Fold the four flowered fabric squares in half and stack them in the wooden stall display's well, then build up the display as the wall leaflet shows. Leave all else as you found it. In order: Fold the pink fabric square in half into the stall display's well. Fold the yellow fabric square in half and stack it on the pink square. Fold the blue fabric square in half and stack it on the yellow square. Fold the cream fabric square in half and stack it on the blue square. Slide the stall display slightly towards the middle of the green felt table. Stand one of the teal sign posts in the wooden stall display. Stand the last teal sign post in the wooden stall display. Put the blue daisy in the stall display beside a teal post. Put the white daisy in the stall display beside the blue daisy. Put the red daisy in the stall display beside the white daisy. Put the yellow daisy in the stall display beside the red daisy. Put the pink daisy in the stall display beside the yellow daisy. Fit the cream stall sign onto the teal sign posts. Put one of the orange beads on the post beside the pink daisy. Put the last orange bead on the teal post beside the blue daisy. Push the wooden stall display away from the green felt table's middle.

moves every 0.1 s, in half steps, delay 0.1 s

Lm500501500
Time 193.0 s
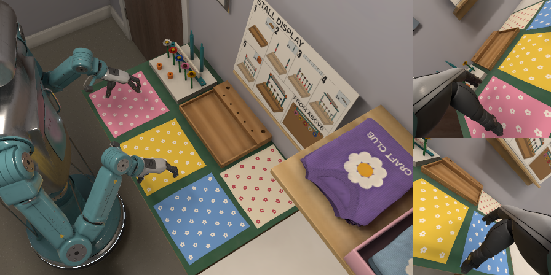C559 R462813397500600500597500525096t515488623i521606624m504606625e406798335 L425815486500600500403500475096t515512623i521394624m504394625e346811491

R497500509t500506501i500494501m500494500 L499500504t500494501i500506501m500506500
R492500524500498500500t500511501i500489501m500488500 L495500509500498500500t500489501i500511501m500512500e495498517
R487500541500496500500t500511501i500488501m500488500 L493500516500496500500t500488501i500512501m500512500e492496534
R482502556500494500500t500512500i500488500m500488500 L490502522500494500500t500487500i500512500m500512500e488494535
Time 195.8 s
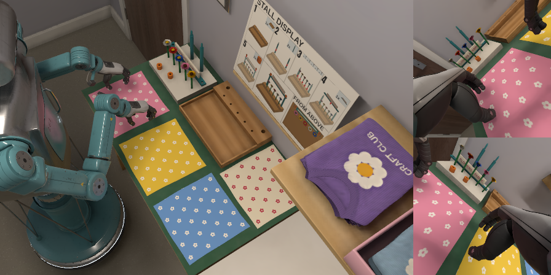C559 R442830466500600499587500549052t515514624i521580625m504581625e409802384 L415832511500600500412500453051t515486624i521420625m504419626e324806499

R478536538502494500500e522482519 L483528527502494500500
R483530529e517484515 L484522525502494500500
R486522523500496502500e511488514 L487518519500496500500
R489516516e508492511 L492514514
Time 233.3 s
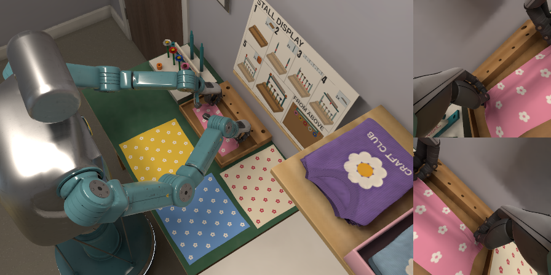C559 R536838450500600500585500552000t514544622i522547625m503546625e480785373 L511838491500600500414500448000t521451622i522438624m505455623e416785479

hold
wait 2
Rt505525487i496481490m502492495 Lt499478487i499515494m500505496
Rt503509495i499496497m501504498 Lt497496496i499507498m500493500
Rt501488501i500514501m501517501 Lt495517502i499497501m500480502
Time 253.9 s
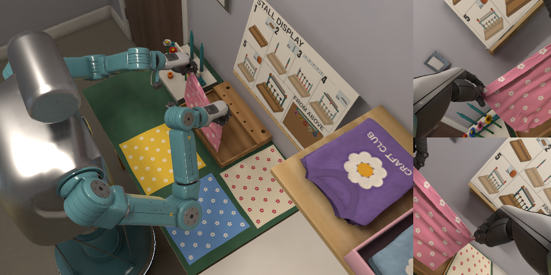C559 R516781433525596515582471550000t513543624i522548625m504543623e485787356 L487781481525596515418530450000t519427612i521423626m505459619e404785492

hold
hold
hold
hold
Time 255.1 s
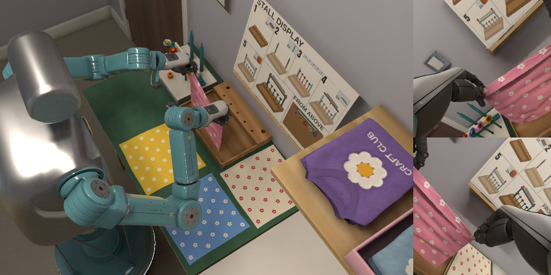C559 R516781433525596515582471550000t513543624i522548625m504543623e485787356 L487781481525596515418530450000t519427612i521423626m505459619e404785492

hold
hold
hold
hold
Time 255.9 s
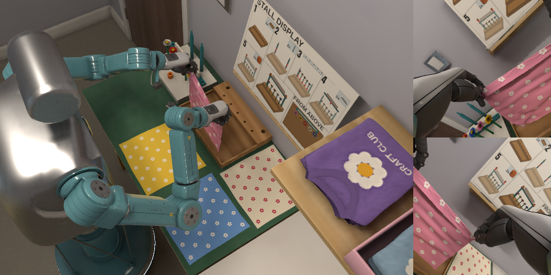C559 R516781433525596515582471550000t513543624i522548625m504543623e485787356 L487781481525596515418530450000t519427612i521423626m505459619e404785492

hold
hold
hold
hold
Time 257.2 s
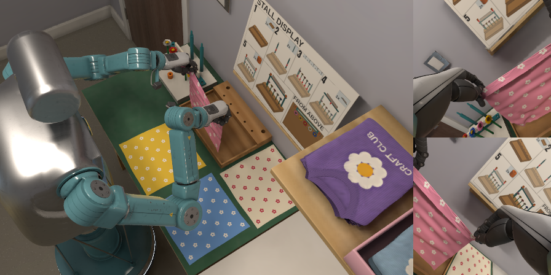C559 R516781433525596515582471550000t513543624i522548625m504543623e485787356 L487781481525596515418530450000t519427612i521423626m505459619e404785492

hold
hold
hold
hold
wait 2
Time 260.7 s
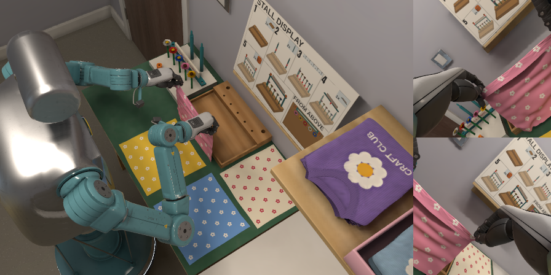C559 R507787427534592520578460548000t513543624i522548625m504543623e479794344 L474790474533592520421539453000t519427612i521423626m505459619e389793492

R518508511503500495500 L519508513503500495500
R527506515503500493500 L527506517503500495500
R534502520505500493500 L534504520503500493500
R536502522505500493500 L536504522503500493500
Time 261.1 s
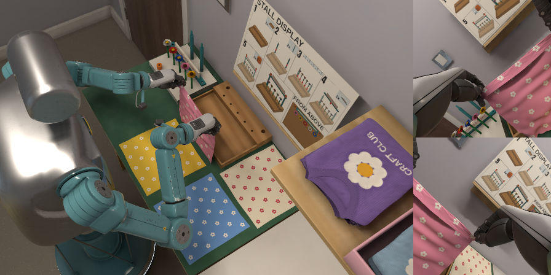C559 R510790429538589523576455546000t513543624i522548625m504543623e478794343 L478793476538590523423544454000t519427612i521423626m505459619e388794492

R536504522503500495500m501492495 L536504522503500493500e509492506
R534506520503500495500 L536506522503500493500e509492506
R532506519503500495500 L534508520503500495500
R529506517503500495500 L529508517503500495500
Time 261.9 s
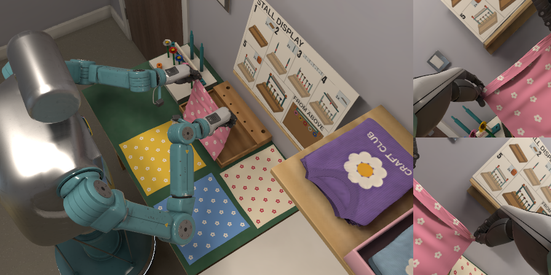C559 R524792438545585527573448544000t513544624i522548625m504543623e480793346 L492795484543586527426551456000t519427612i521423626m505459619e391792493

R527510515503500495500 L527512515503500495500
R527512515 L527512515
R527512515501500496500 L527512515501500496500
R525510516 L525512516501500496500
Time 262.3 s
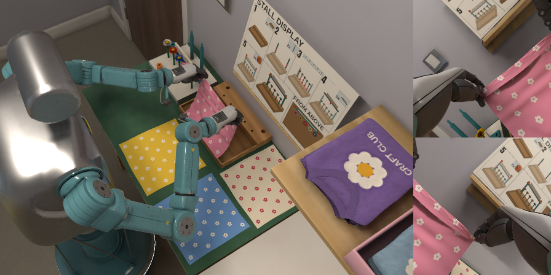C559 R530794441546584528572446543000t513544624i522548625m504543623e481791348 L498798488546584528428554456000t519427612i521423626m505459619e393792492

R521510515504500497500 L521510515
R518508511 L518508511502500498500
R514508508502500498500 L514506508
R509504505 L509506506
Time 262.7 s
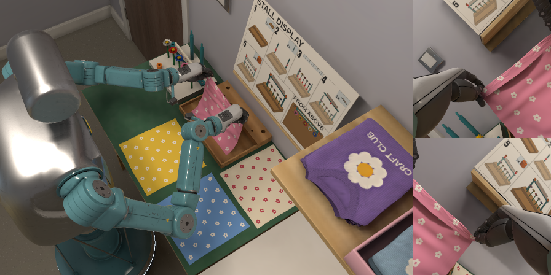C559 R535796444548583529571444542000t513544624i522548625m504543623e481791350 L503800491547583529429555457000t519427612i521423626m505459619e395791491

R505502503
hold
hold
hold
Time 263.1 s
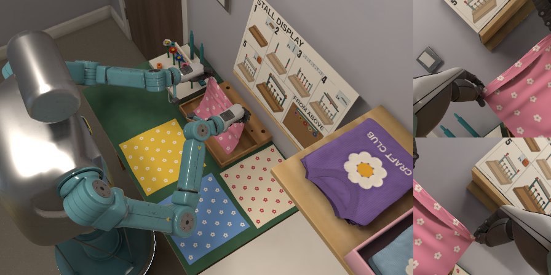C559 R536797445549582529571443542000t513544624i522548625m504543623e481791351 L504801492548583529429556457000t519427612i521423626m505459619e396791491

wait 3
R495496497 L497496496
R491492494 L493492493e495496509
R486486490 L486486490502500498500
R482484489 L482482489
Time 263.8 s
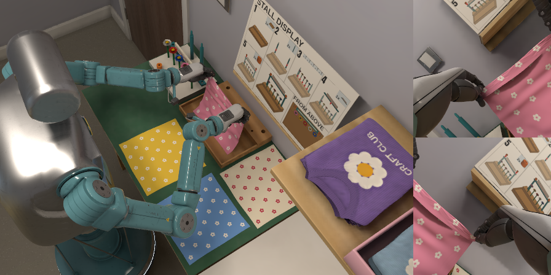C559 R535796444549582529571443542000t513544624i522548625m504543623e481791350 L503800491548583529429556457000t519427612i521423626m505459619e396791491

R479482487 L479482487
R479484485 L479484487
R479486485e503498485 L479486487
R479488485e503498485 L477488486
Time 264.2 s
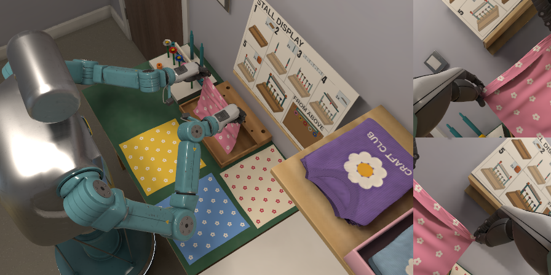C559 R532793442549582529570443542000t513544624i522548625m504543623e481792348 L500797489549582530430557457000t519427612i521423626m505459619e394791492

R477488486e500502488 L475488486
R475490484 L475490484
R473490483 L473490483
R471490483 L470492481
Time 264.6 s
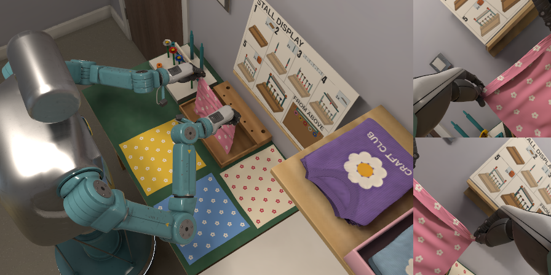C559 R527790439549582529570443542000t513544624i522548625m504543623e481792346 L495794486549582530430557458000t519427612i522423626m505459619e391792492

R473492485 L473492485
R477496486 L478494488
R486500492 L486500492
R495506497 L495506497
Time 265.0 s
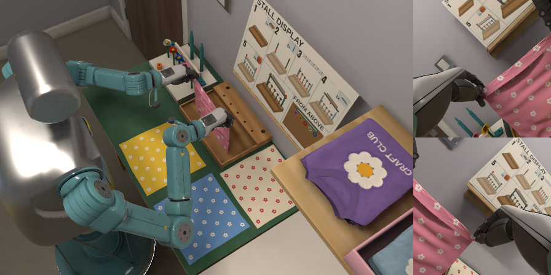C559 R521789435549582529570443542000t513544624i522548625m504543623e479793343 L489792482549582529430557457000t519427612i522423626m505459619e389794492

R500510502 L502510502
R502512502 L502512502
R502508502 L502508502
L500504500
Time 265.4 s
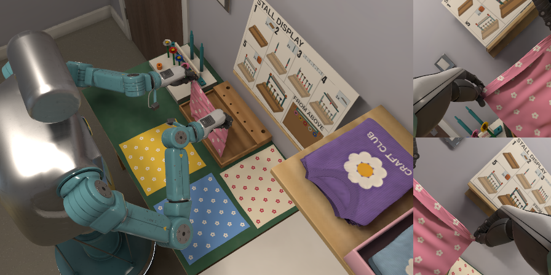C559 R520790435549582529571443542000t513544624i522548625m504543623e478794343 L488794482548582530430557457000t519427612i522423626m505459619e388794492

hold
L500500500
hold
hold
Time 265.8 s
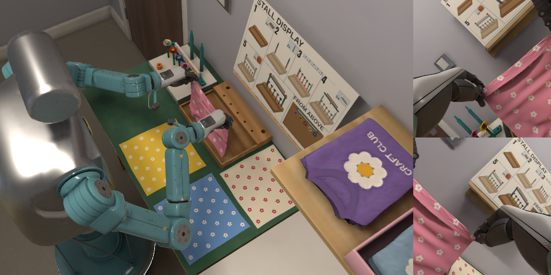C559 R520791435549582529571443542000t513544624i522548625m504543623e478794343 L488794482548582530430557457000t519427612i521423626m505459619e387794491

hold
hold
hold
hold
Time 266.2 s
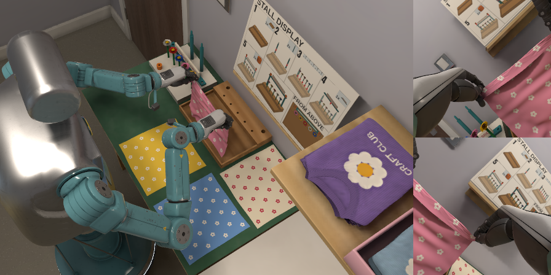C559 R520791435549582529571443542000t513544624i522548625m504543623e478794343 L488794482548582530430557457000t519427612i521423626m505459619e388794491

hold
hold
hold
hold
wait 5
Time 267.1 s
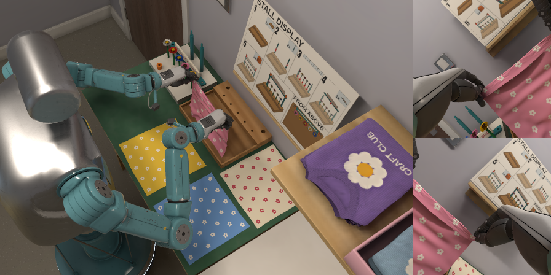C559 R520791435549582529571443542000t513544624i522548625m504543623e478794343 L488794482548582530430557457000t519427612i521423626m505459619e388794491

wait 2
R504504501 L505504503
R509506505 L509506505
R516510507 L516510507
R520514511500498502500 L520514511e507494505
R525520514 L525518514
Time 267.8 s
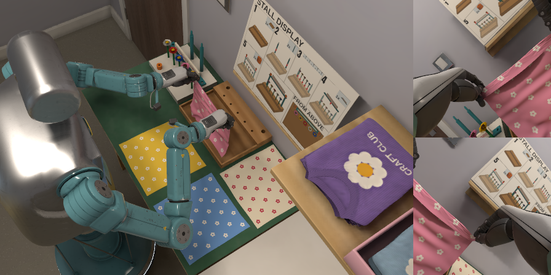C559 R522792436549582529571443542000t513544624i522548625m504543623e478794343 L490796483548582530429557457000t519427612i521423626m505459619e388794491

R525522514 L527520515
R523524514 L525524514
R523524514 L523524514
R523524516 L523526514
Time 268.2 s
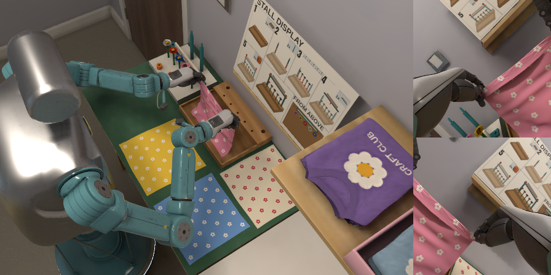C559 R527796439548583529571444543000t513544624i522548625m504543623e479794345 L496800486548582530429557457000t519427612i521423626m505459619e390793491

R525524514 L523526514
R525526514498500500500 L523526514498500500500
R523526514498500502500 L524524512496500503500
R523526514499500504500e508492513 L525524514
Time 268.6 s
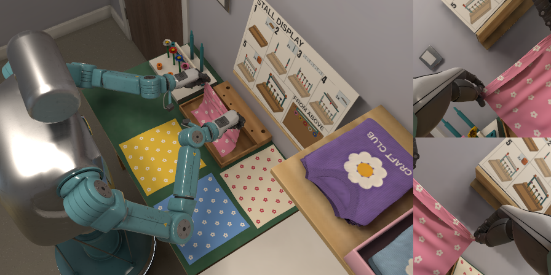C559 R532802442548583529571444543000t513544624i522548625m504543623e479794347 L500805489548583529429556457000t519427612i522423626m505459619e392794490

R523526514499500504500 L523524514499502504500
R523526514498500502500 L521526513497502505500
R521526515497500505500 L521526513497500505500
R522526512497500507500 L523526514497500505500
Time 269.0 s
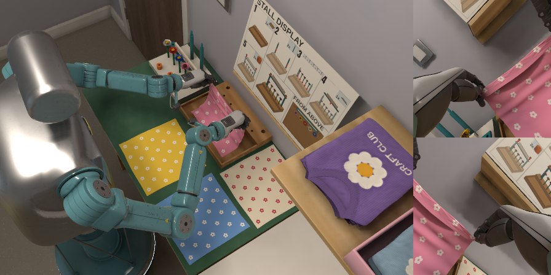C559 R537807445545585528572447544000t513544624i522548625m504543623e480792350 L505811491546585527427553457000t519427611i521423626m505459619e395793489

R522526512495500507500 L523524514495500507500
R521526513495500507500 L518524511495500507500
R516524511495500507500 L516522509495500507500
R514520508497500507500 L514520508497500507500
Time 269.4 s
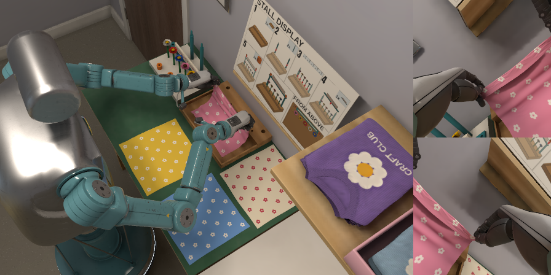C559 R542813448541588525575452546000t513544624i522548625m504543623e481791355 L510816494542587525425549455000t519427611i521423626m505459619e400792488

R512516508497500507500 L511516506497500505500
R509512506 L509512505497500505500
R507508503498500502500 L507508505
hold
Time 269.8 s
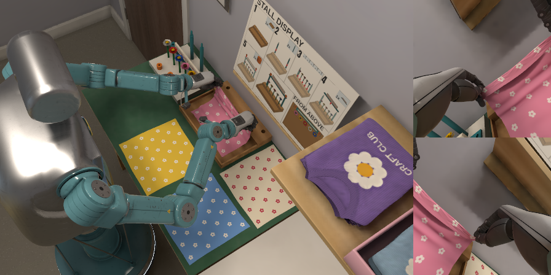C559 R544817449538590523577456547000t513544624i522548625m504543623e482789358 L512820496538590522423544454000t519427611i521423626m505459619e403790487

hold
R500500500
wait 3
R500504500498500502500 L498504500498500502500
R498510500 L498508500497500505500e503494506
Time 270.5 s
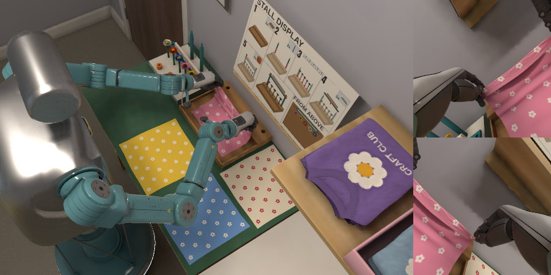C559 R544818449537590522577457547000t513544624i522548625m504543623e482789358 L512821496538590522423544454000t519427611i521423626m505459619e403790487

R498514498497500505500 L496512499497500507500e503494506
R495518497495500509500 L493516497495500509500
R493518497495500509500 L491518495495500509500
R491520495494500509500 L489518496495498509500
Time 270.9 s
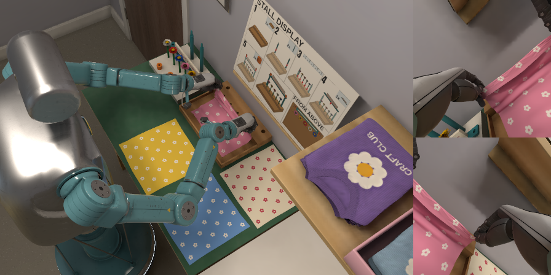C559 R544821449533592520579462548000t513544624i522548625m504543623e482789359 L511824495533592520421538452000t519427611i521423626m505459619e403790488

R489520494494500509500 L487518494494498511500
R489518494494500509500 L486518492494500511500
R486520490494500509500 L486518490494500509500
R484520489494500511500 L484518489494500509500
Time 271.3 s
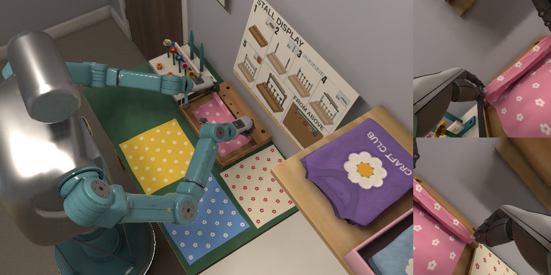C559 R541824448527595516581468549000t513544624i522548625m504543623e482789359 L509827494527595517419531451000t519427611i522423626m505459619e403790488

R482518489494500511500 L482516489494500509500
R482518489494500509500 L480516489494500509500
R482516489495500509500e503500491 L480516489494500511500
R481516487495500509500 L479514487494500511500
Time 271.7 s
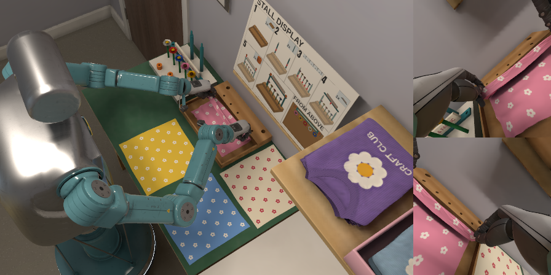C559 R537829445519597512583477551000t513544624i522548625m504543623e481790358 L504831491519597512417522449000t519427611i522423626m505459619e402791487

R481514487494500509500 L479512487494500509500
R479516487494500511500 L479512487495500509500
R479514487494500511500 L479512487494500509500
R479514487494500509500 L477512486494500511500
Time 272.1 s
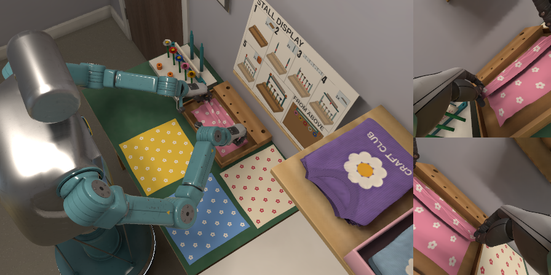C559 R532832442512599508585485551000t513544624i522548625m504543623e481790357 L499834488512599508415515449000t519427611i522423626m505459619e401791488

R478512488494500509500 L475512486494500511500
R477512486494500509500 L477510486495500509500
R479510487495500507500 L479508487495500507500
R482508489497500507500 L482506489495500507500e493498507
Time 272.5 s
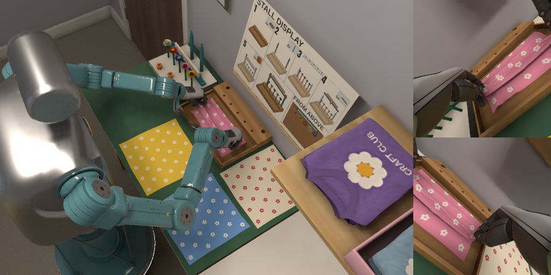C559 R528835439506600504585493552000t513544624i522548625m504543623e481791355 L494836485506600504415507448000t519427611i522423626m505459619e399792488

R486506492497500505500 L486506492
R491504494497500505500 L491504495498500502500
L495502497498500502500
hold
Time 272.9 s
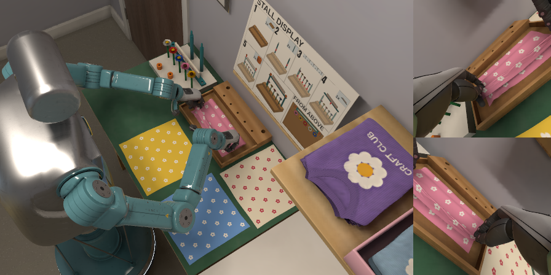C559 R525836438502600502585497552000t513544624i522548625m504543623e480792354 L491837484503600502415503448000t519427611i522423626m505459619e398792488

hold
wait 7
R502494502500500498500 L502494502502500500500
R505488503502500498500 L505488503502500498500
R509482506502500498500 L511482506501500496500
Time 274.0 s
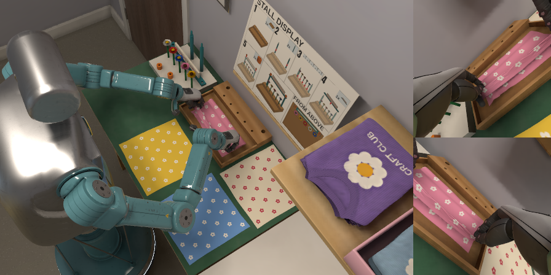C559 R525836438502600502585497552000t513544624i522548625m504543623e480792354 L491837483502600501415503448000t519427611i522423626m505459619e398792488

R514478508501500496500 L514478510501500496500
R518474511501500496500 L516474511503500495500
R519472513503500495500 L518474511503500495500
R519472513503500495500 L521474513503500495500
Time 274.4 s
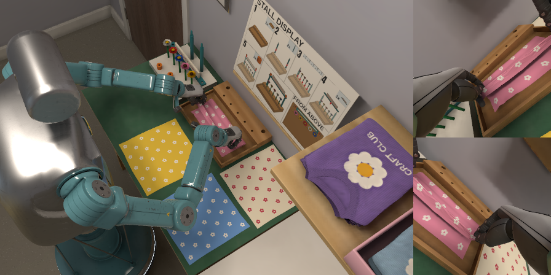C559 R528831439505600503585494552000t513544624i522548625m504543623e481790355 L494833485505600503415506448000t519427611i522423626m505459619e400791489

R521474513503500495500 L523476514503500495500
R522474512503500495500 L523478514503500495500
R523476514503500493500 L523478514503500495500
R523476514503500493500 L523476514505500493500
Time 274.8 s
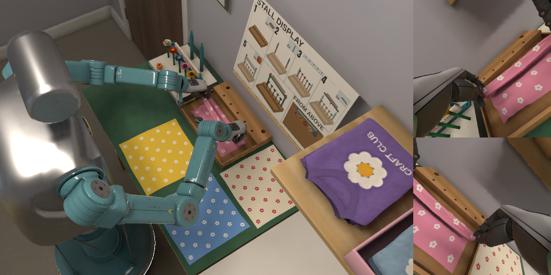C559 R532826442508600505585490552000t513544624i522548625m504543623e483788358 L498828488508600505415510448000t519427611i522423626m505459619e403789490

R525478516503500493500 L525478516505500493500
R527480515505500493500 L527480515505500493500
R527482515505500493500 L527484515505500493500
R527488515505500493500 L527490517503500493500
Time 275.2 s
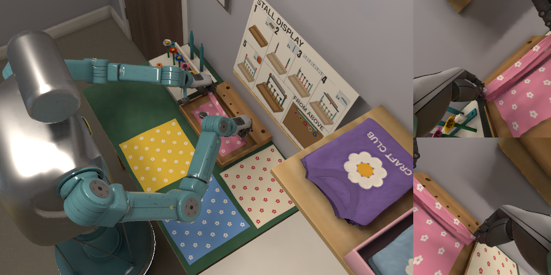C559 R538821445513599508584485551000t513544624i522548625m504543623e485786361 L505823491513599509416516449000t519427611i522423626m505459619e406786489

R527494517503500493500 L527494517503500493500
R529504517503500493500 L529504517503500493500
R527514517 L527514517
R514520510 L514522510
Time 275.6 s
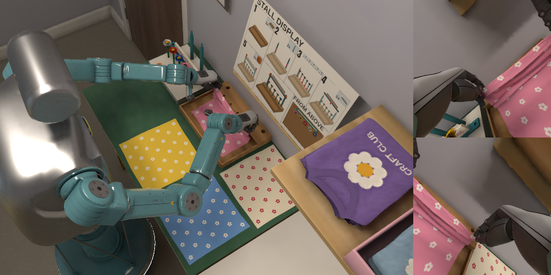C559 R544820449518598510584480551000t513544624i522548625m504543623e486783364 L511822495517598511416521449000t519427611i522423626m505459619e409785488

R498526500500500502500e500502498 L500526498500500500500
R486526490499500504500 L484526491499500504500
R481524487497500505500 L479522487497500507500
R475520484495500507500 L475520486495500507500e487504506
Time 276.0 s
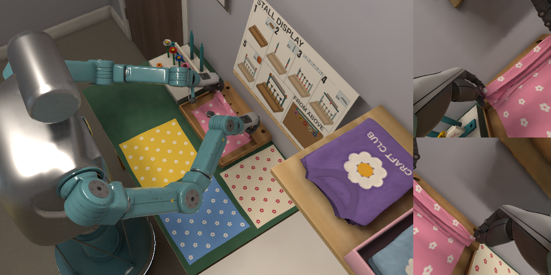C559 R544825450517598510584480551000t513544624i522548625m504543623e485783365 L511827496517598511416520449000t519427611i522423626m505459619e410786487

R473518485494500509500 L473518485493500507500
R473518483494500509500 L473514483494500509500
R473518485495500509500 L473516485495500509500
R475518484495500509500 L473516485495500509500
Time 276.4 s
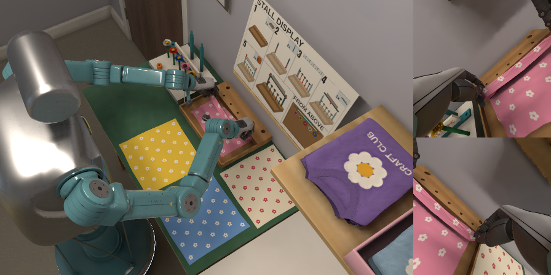C559 R539828447512599507585486552000t513544624i522548625m504543623e484786363 L506830493512599507415514449000t519427611i522423626m505459619e407787488

R475518484494500509500 L473518485494500509500
R477518486494500509500 L477516486494500509500
R479518487495500509500 L479516487495500509500
R484516489497500507500 L482516489497500507500
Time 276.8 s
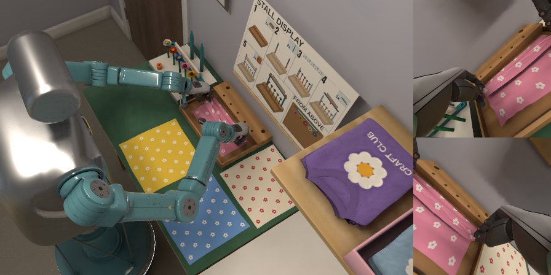C559 R533832443505600503585494552000t513544624i522548625m504544623e483788361 L500834489505600503415506448000t519427611i522423626m505459619e404789488

R486514490497500505500 L484514491497500507500
R489510494497500505500 L489510494497500505500
R491508495 L493506497
L496502499
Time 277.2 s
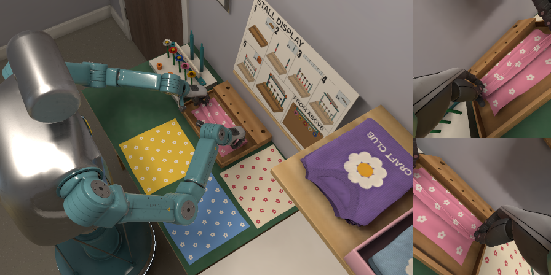C559 R530835441501600501585499552000t513544624i522548625m504544623e482789359 L497837487501600501414501448000t519427611i522423626m505459619e403790488

hold
hold
L500502500
hold
